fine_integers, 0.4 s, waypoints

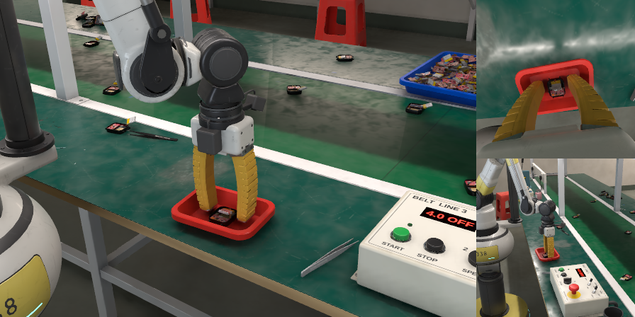R 271 342 777, 0 0 -100, 100 9 0, 51. Camera 773 -284 1282, -54 71 -46, 81 59 -4
27051,34156,77664,21208,23135,15,5063

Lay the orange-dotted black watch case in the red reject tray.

27057,34090,82870,21210,23137,27,5981
